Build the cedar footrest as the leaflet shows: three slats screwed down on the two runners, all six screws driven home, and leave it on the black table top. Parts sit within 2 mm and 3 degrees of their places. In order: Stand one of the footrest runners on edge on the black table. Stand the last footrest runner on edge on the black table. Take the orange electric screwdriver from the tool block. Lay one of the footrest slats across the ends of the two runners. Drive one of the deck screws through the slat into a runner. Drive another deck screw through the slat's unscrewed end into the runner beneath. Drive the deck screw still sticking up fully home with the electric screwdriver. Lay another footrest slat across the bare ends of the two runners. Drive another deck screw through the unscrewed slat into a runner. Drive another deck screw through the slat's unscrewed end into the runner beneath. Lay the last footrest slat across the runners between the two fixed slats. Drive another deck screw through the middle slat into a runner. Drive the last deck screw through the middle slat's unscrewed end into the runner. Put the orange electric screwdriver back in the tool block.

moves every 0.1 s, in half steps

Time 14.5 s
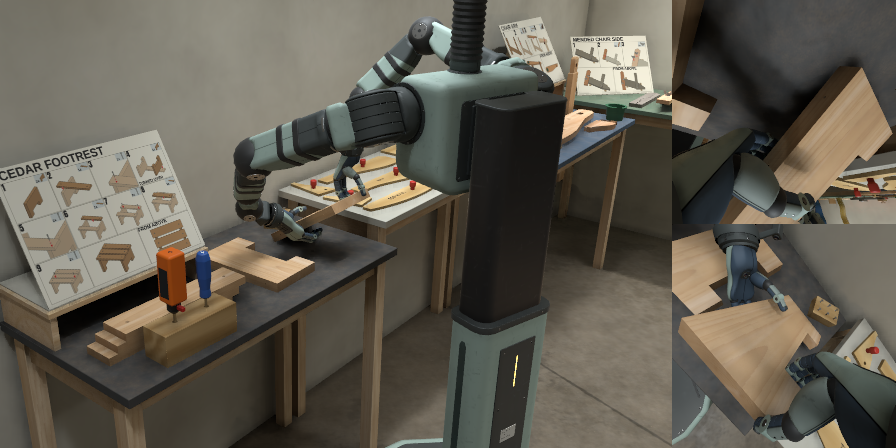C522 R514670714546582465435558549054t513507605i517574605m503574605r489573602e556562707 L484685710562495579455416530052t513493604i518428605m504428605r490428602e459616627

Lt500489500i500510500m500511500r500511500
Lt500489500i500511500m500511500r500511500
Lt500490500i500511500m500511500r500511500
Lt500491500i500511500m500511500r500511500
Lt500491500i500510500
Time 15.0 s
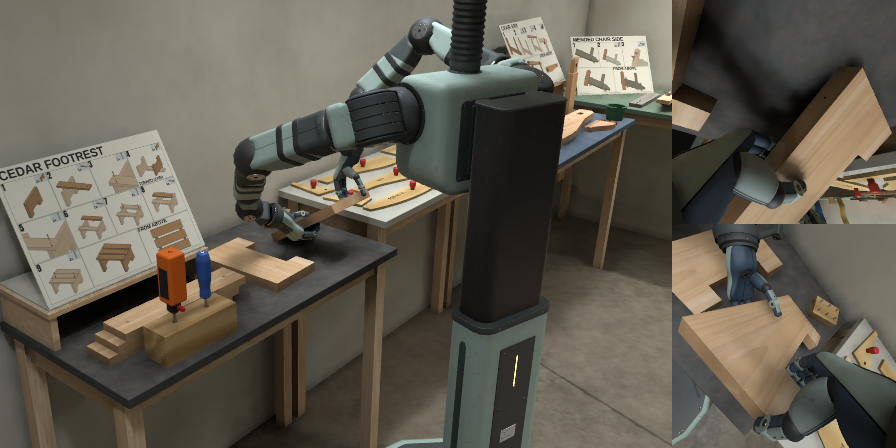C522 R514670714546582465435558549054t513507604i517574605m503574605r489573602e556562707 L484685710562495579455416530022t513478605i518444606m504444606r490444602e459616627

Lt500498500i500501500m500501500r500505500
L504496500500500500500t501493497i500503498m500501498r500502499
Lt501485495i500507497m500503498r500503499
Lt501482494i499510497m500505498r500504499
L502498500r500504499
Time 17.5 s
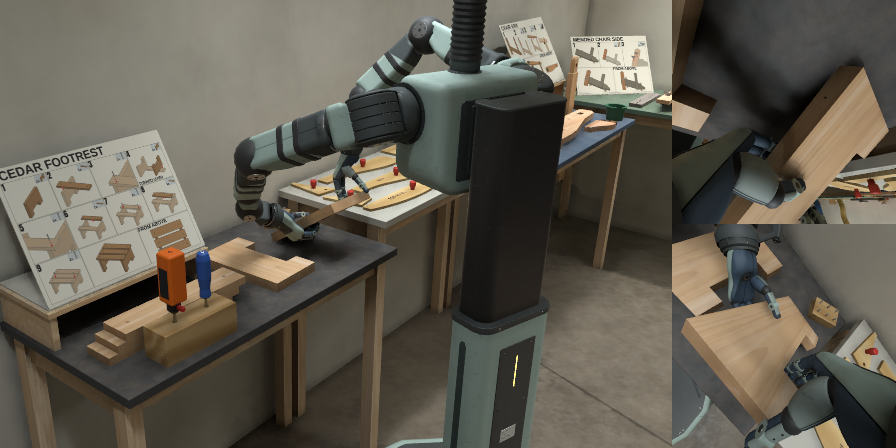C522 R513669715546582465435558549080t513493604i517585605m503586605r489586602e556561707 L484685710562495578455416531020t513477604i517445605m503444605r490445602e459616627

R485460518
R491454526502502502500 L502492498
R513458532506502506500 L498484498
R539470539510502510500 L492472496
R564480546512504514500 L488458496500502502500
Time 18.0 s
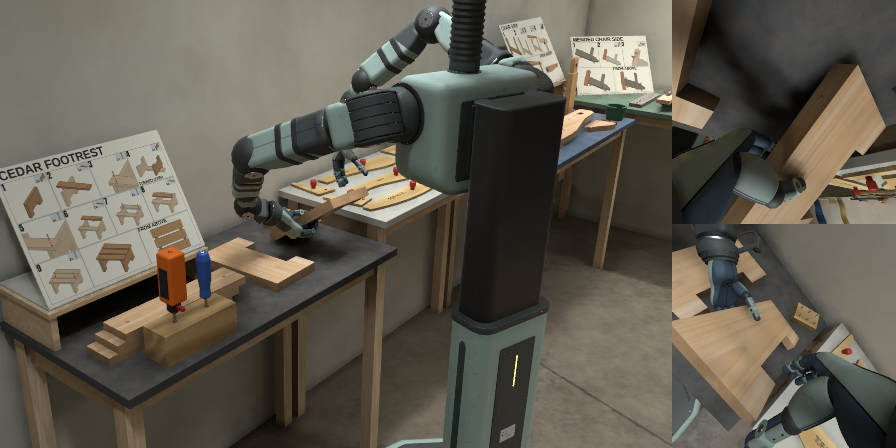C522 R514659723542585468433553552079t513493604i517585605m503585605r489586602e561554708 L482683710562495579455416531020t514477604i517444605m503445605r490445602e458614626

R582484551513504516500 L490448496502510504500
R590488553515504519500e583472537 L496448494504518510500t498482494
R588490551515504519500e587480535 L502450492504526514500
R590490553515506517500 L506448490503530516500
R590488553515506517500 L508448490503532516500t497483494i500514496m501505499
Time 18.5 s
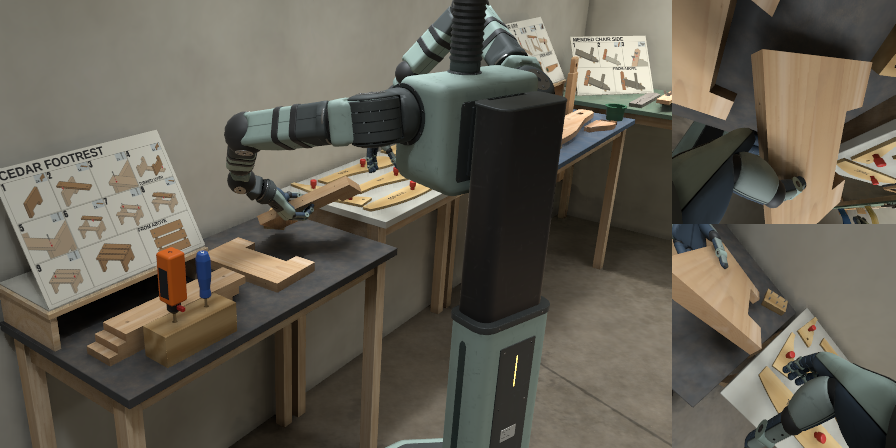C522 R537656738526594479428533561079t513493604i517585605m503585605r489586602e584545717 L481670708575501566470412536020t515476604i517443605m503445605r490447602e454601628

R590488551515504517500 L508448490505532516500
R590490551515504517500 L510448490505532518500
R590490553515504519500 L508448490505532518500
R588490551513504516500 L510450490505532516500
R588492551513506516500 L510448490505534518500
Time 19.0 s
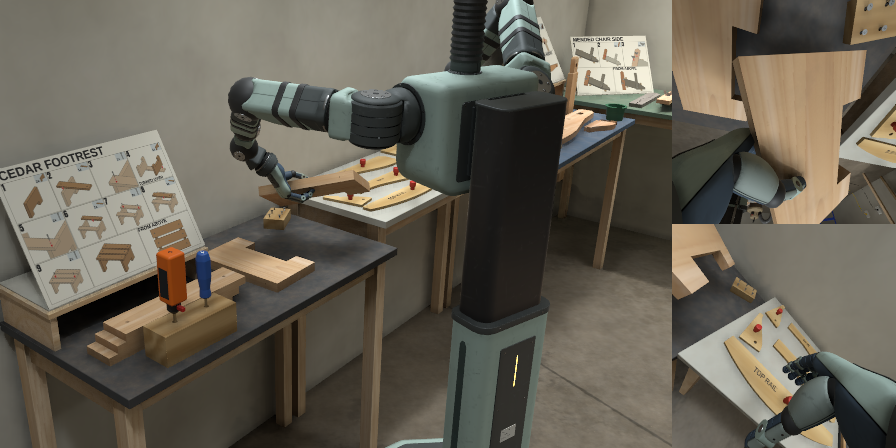C522 R560653754509599492428512568079t513493604i517585605m503585605r489586602e612545720 L484657704591513540496407538020t515476604i518443606m504445606r490447602e457584635

R576492545514504514500 L508448490505532518500
R557494532510502510500 L508448490505532516500t496484495
R533494517506502506500 L508448488507532516500
R514496504 L508446488509532516500
L508446488512532514500
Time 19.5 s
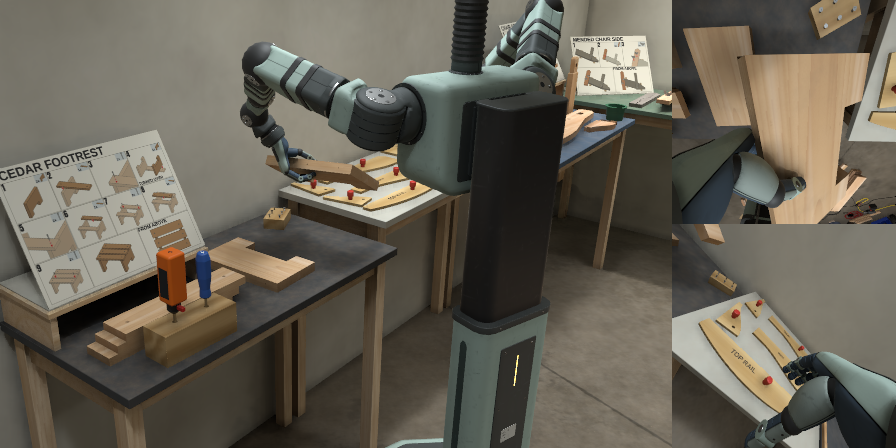C522 R573652762500600499429500570079t513493604i517585605m503585605r489586602e627548719 L487644701595527512523407529020t514476604i518443606m504445606r490447602e463567641

R500498496 L508446486512530514500
L510444486514530514500t496483494
L512442486514532514500
L512444486514532512500
L510444488514532512500
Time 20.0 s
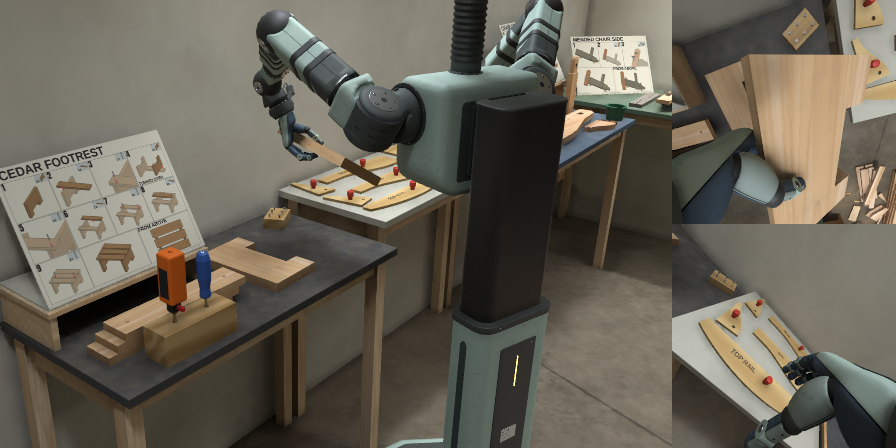C522 R573652762500600499429501570079t513493604i517585605m503585605r489586602e627548719 L489630698591540488541409509020t514476604i518443606m504445606r490447602e472551641

L510444486514532514500
L510444486514532514500
L512444486514532512500
L514446488514530512500
L518452493514530512500
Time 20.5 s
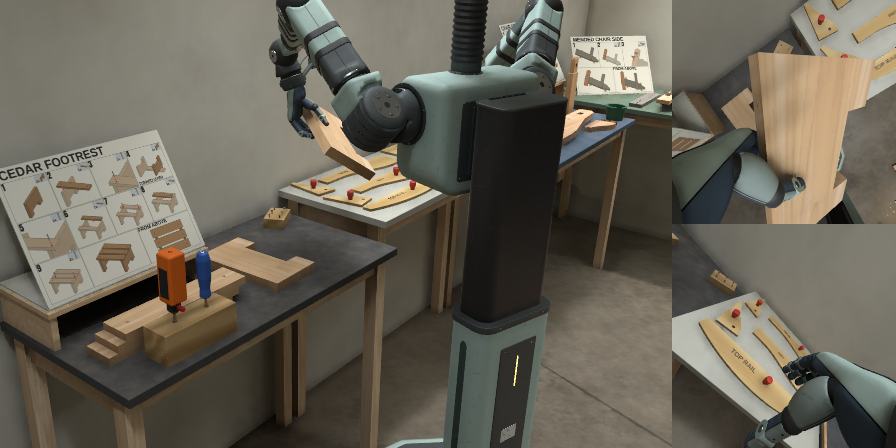C522 R573652762500600499429501570079t513493604i517585605m503585605r489586602e627548719 L492616694578555469552416483020t513476604i518443606m504445606r490447602e483536638

L522460499514532512500
L528466507514532512500
L534472511512532512500
L539478517512532510500
L543486524514532510500
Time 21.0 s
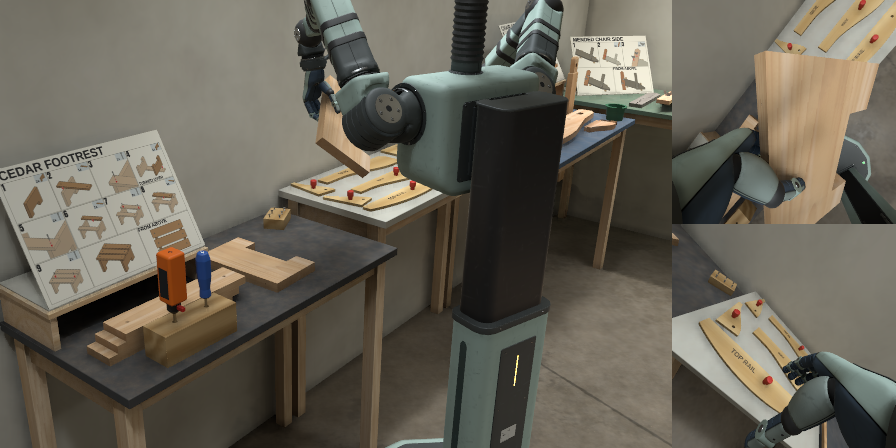C522 R573652762500600499429501570079t513493604i517585605m503585605r489586602e627548719 L500608697558568455553426457020t513476604i518443606m504445606r490447602e495529638

L545494526514532512500
L543500528514532510500
L539508527514532508500
L533516525514532508500
L523522523516530509500e517512521
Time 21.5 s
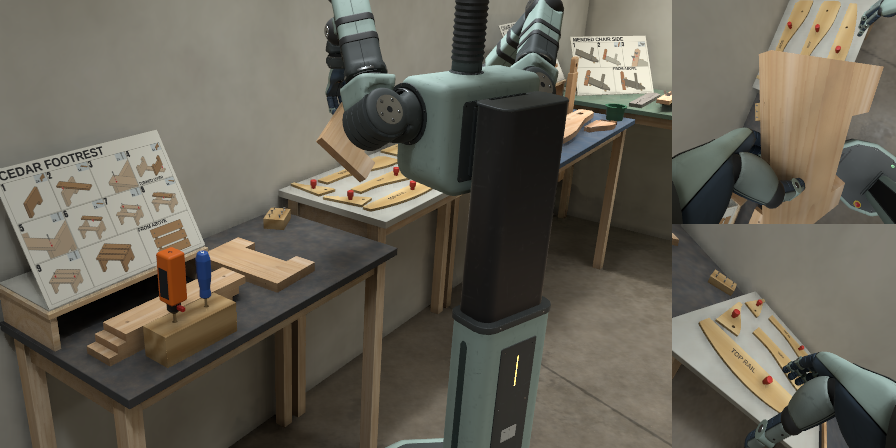C522 R573652762500600499429501570079t513493604i517585605m503585605r489586602e627547719 L510611705535579450543439434020t512477604i518443606m504445606r490446602e506529642

L515530523516532507500e509514520
L509538518516532507500e507516520
L503544518518530505500e501516520
L502540514516526503500e497516518
L500520506508514502500e498510512
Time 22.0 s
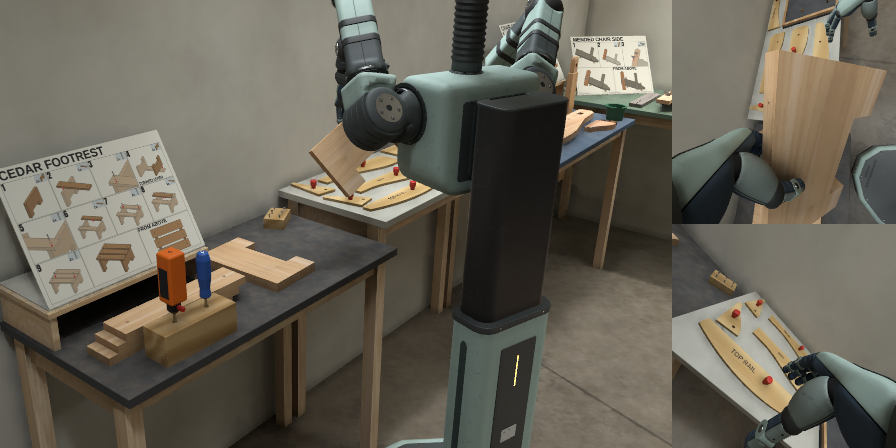C522 R573652762500600499429501570079t513493604i517585605m503585605r489586602e627547719 L512622711516588455524452416020t512477604i518444606m504445606r490446602e507532647

hold
hold
hold
hold
L498496496
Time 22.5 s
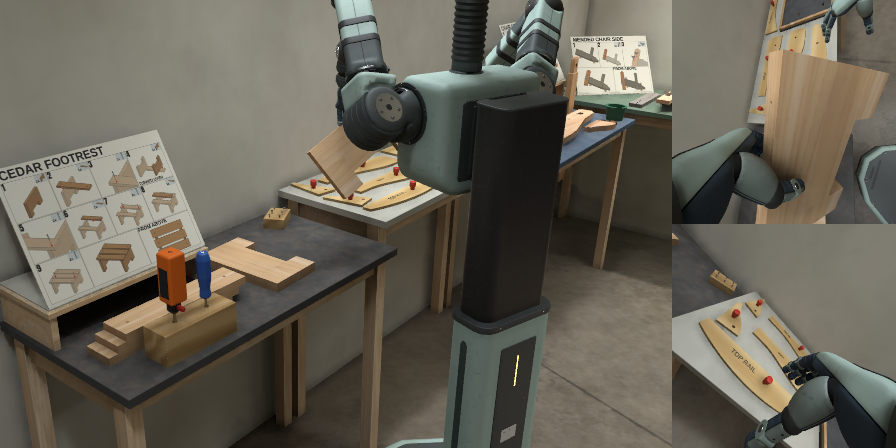C522 R573652762500600499429501570079t513493604i517585605m503585605r489586602e627547719 L512623712515588455523453415020t512477604i518444605m504445606r490446602e507533647

L496496494
R498496496 L494496492
hold
R498496496
Lt500483494m500506498r500502499
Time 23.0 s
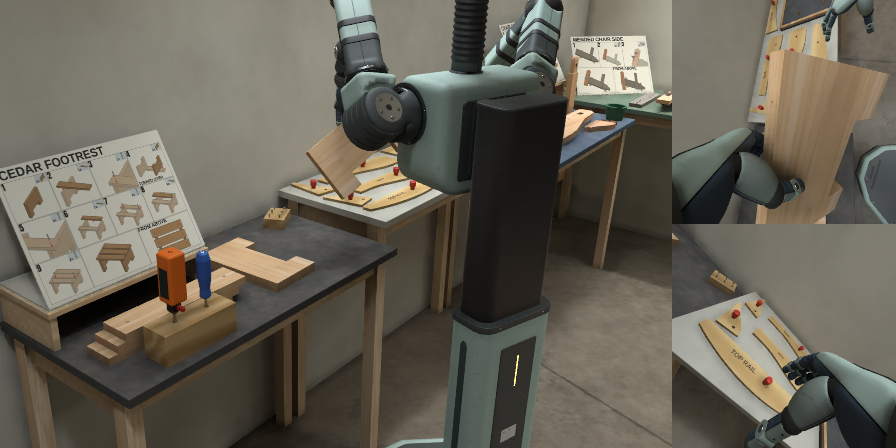C522 R573652762500600499429501570079t513493604i517585605m503585605r489586602e627547719 L512623711515588455523453415020t512477604i518444605m504445606r490446602e507532647

hold
L500500500502504500500
L498520506508516502500
L498542514514528502500
L497550516516532503500t500482494m500505498r500501500
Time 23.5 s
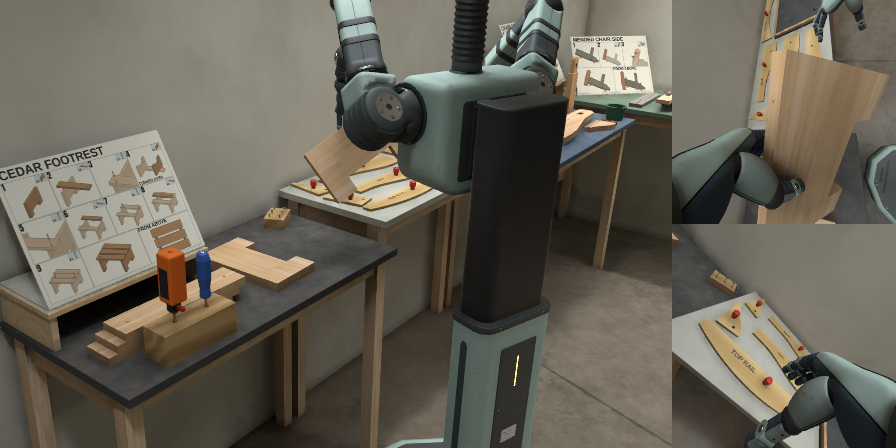C522 R573652762500600499429501570079t513493604i517585605m503585605r489586602e627547719 L511628713509591459513458410020t512477604i518444605m503445605r490446602e507534649

L495552518518532503500
L497550516518532501500
L498550514518532499500
L497548516518532497500
L495550516516532497500
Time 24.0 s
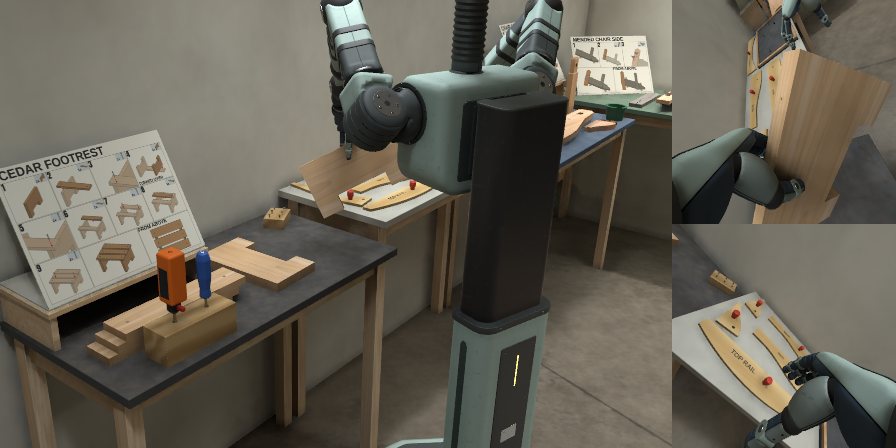C522 R573652762500600499429501570079t513493604i517585605m503585605r489586602e627547719 L510644719498596474484474405020t512477604i518444605m503445605r490446602e502543655

L495548516516532495500
L495550516518532495500
L495550516518530495500
L495550516516532493500
L495548516516532493500t502482494i499512496
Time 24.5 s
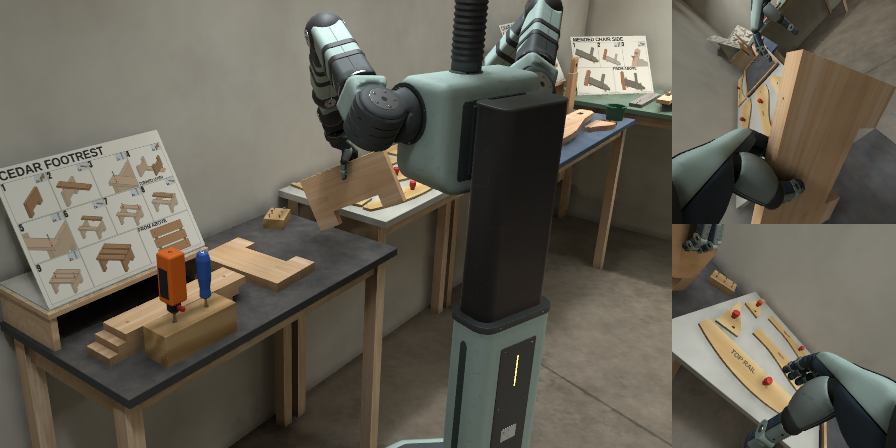C522 R573652762500600499429501570079t513493604i517585605m503585605r489586602e627547719 L509659725498599490455490411020t511477604i518445605m503445605r490445602e494557660

L496544514516530495500
L498534510512522496500
L498520504508514498500
L500508500
hold
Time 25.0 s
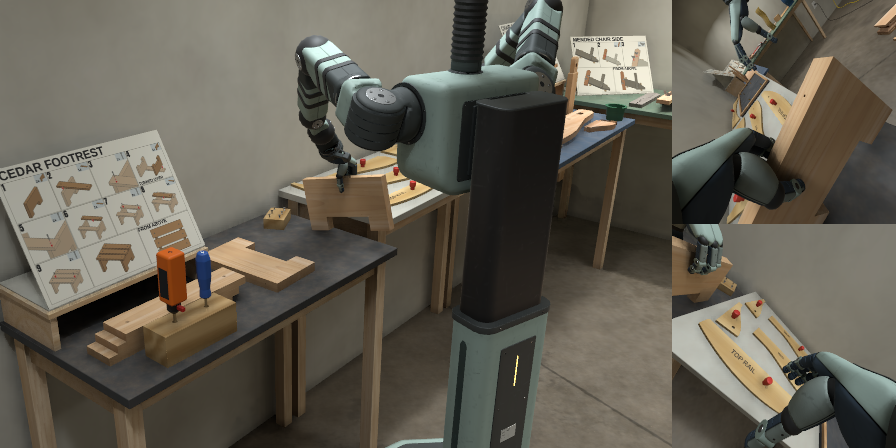C522 R573652762500600499429501570079t513493604i517585605m503585605r489586602e627547719 L508668728500600500439500421020t512477604i517445605m503445605r490446602e489568662

hold
hold
hold
hold
L500494498
hold
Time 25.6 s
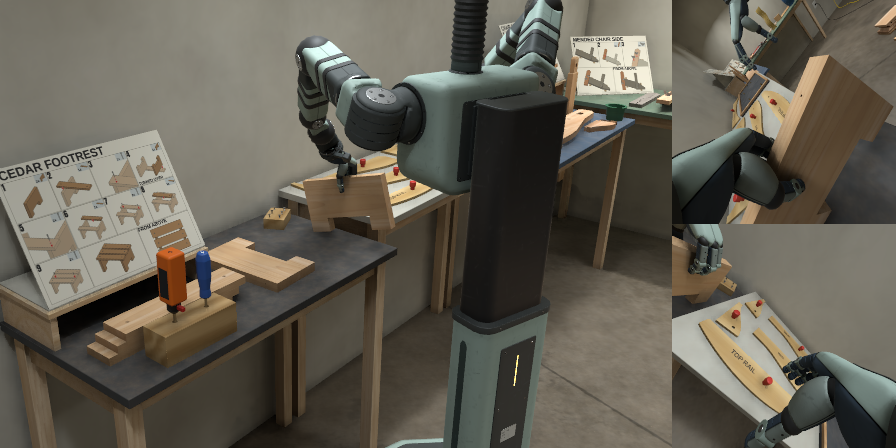C522 R573652762500600499429501570079t513493604i517585605m503585605r489586602e627547719 L508668729500600500440500420020t512477604i517445605m503445605r490445602e490568662

L502494498
hold
hold
L500498496502502502500t502483495
L500500496504504504500t501485496i500510497m501504499
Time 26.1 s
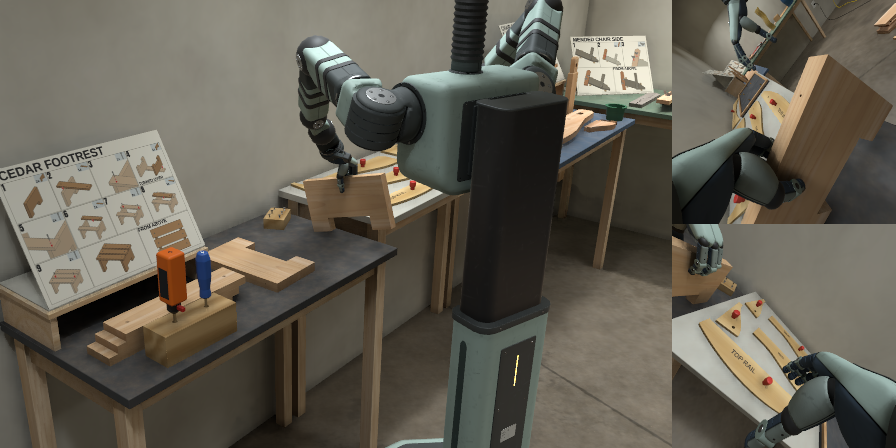C522 R573652762500600499429501570079t513493604i517585605m503585605r489586602e627547719 L508668729499600501439500421020t512477604i517445605m503445605r490446602e490568663

L502504494506504508500t501486496
L504506494508504510500t501487496i500509497m500503499r500501500
L504508494510504512500
L502508494510504512500
L504510494510504512500t501487497i500508498
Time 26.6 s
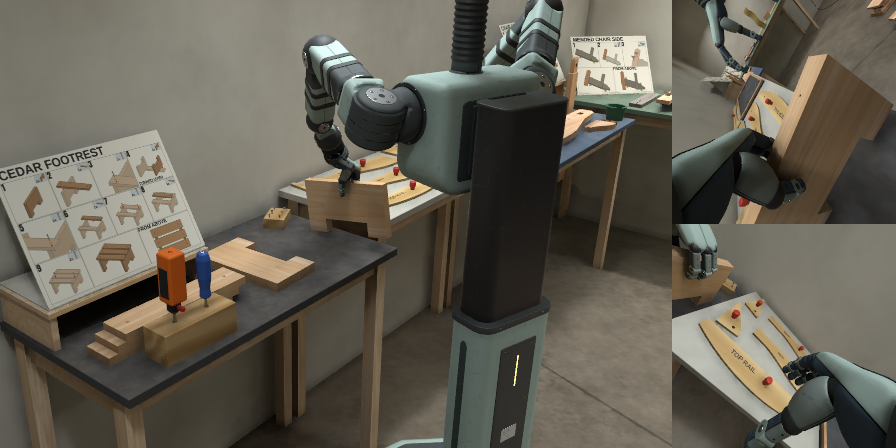C522 R573652762500600499429501570079t513493604i517585605m503585605r489586602e627547719 L509671728488599508436499423021t513478604i517445605m503445605r490445602e493567664

L504510496510504512500t501488497
L502508494508504510500e504508504
L502508494508504510500t500488497e498510502
L502504496506504508500e496510502
L502502496504502506500
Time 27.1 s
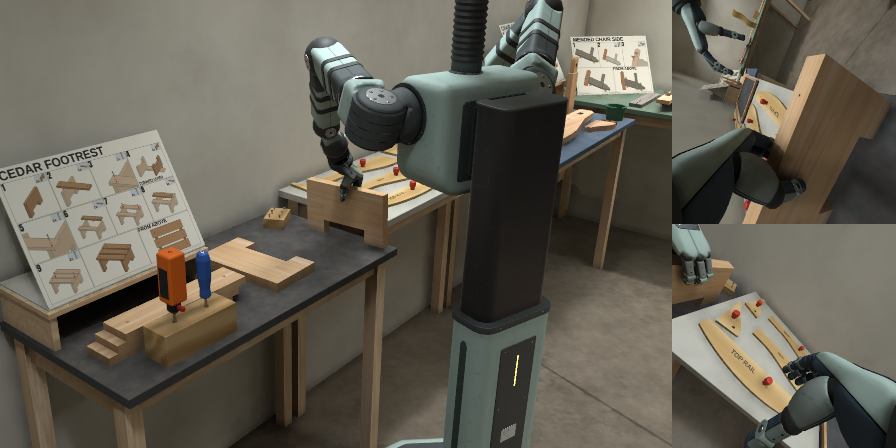C522 R573652762500600499429501570079t513493604i517585605m503585605r489586602e627547719 L509674728480597515433498426021t513478604i517444605m503445605r490446602e494569665

L502498496
hold
hold
hold
L498496496502500502500e492504498
L498496496504502504500e488506498
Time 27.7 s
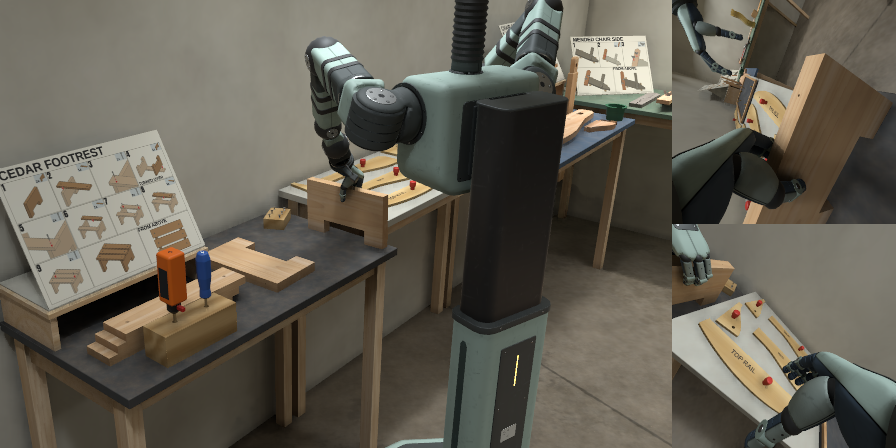C522 R573652762500600499429501570079t513493604i517585605m503585605r489586602e627547719 L509675728478596517433498426021t513478604i517444605m503445605r490446602e494569664

hold
hold
hold
L500498498e492510500
L500502496e492512500
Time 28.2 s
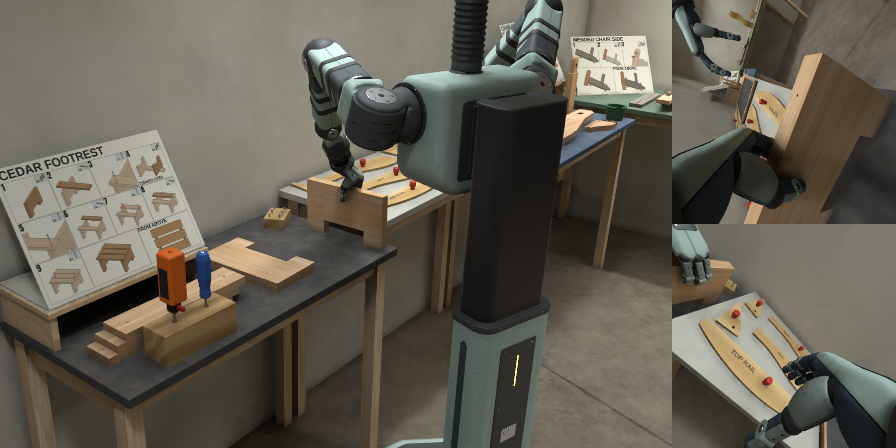C522 R573652762500600499429501570079t513493604i517585605m503585605r489586602e627547719 L509675728477596518433498426021t513478604i517444605m503445605r489446602e493569664

Le496510502
L500498496
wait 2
L500498498t500491498i500506499m500502500
Lt500497500i500502500m500501500
Lt500501500i500499500m500499500r500499500
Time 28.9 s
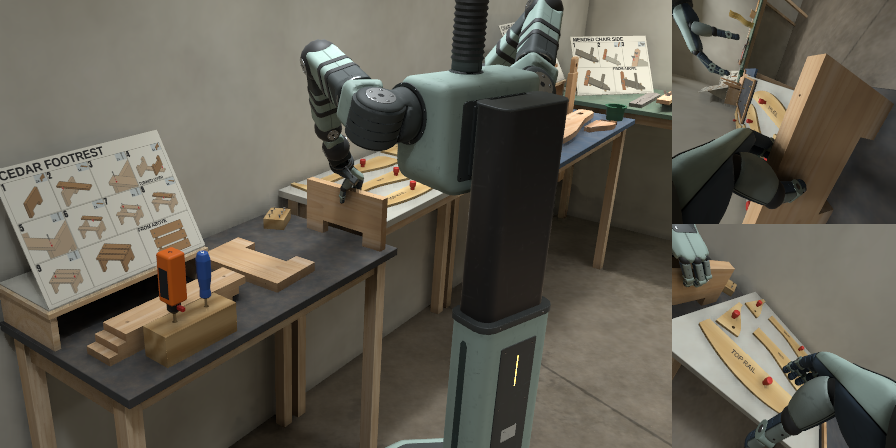C522 R573652762500600499429501570079t513493604i517585605m503585605r489586602e627547719 L509676728477596518433498426023t513479605i517444606m503445606r490446602e492570664

hold
Li500499500m500499500r500498500
Lt500501500i500499500m500498500r500498500
Lt500503500i500497500m500497500r500497500
Lt500507500i500494500m500493500r500492500
Lt500509500i500491500m500491500r500489500
Lt500509500i500490500m500490500r500489500
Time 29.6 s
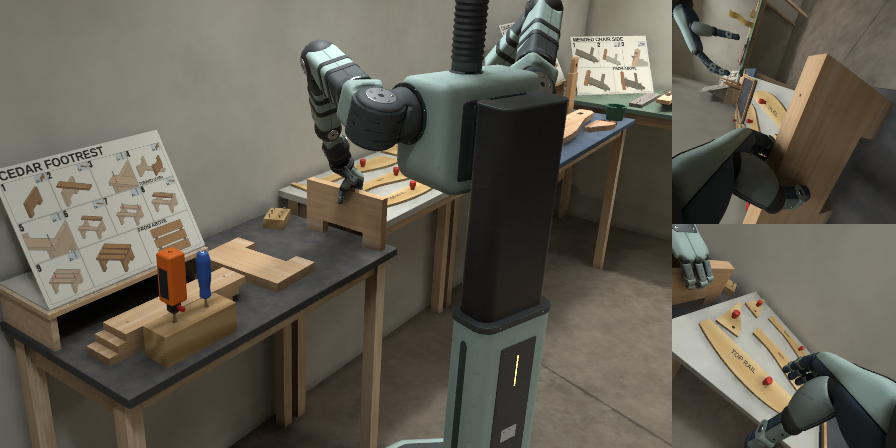C522 R573652762500600499429501570079t513493604i517585605m503585605r489586602e627547719 L509676728477596518433498426039t513487605i517435606m503435606r489435602e492570664

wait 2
Lt500501500
hold
L500496496
L504484494
L508466490
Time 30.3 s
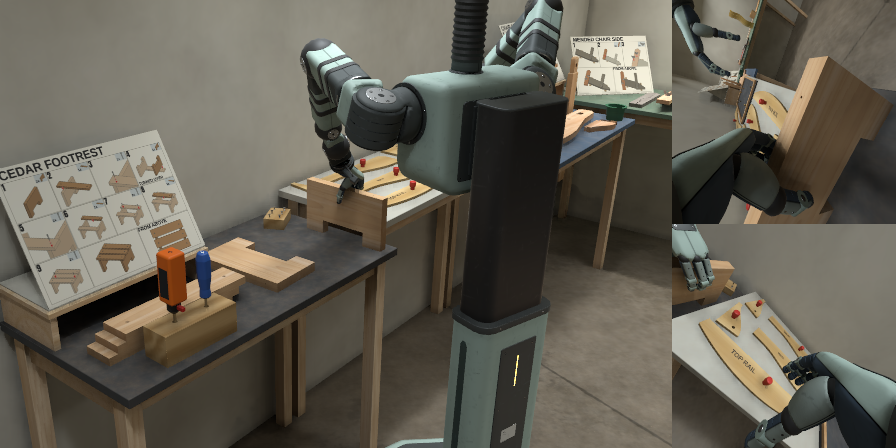C522 R573652762500600499429501570079t513493604i517585605m503585605r489586602e627547719 L510674728477596518433498426049t513492605i517430606m503430606r489430602e492569664

L512446486
L515430484
L512424486
L508430490
L504458494
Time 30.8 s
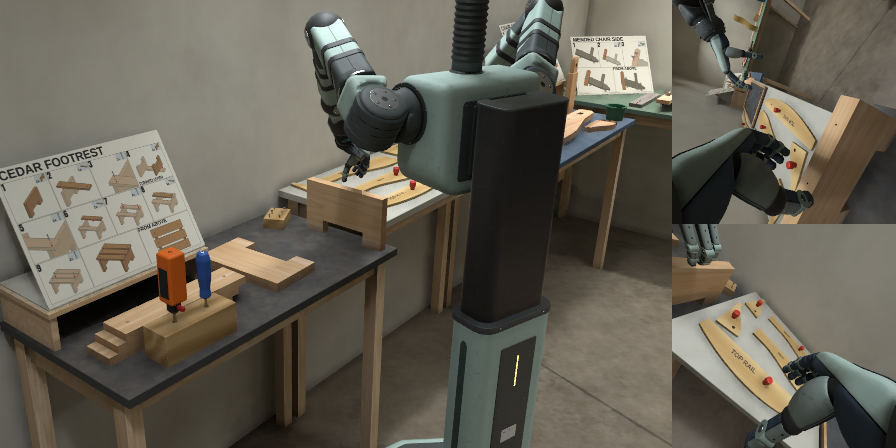C522 R573652762500600499429500570079t513493604i517585605m503585605r489586602e627547719 L513657725477596518433498426049t513492605i517430606m503430606r489430602e495553659

hold
hold
hold
L500498496
hold
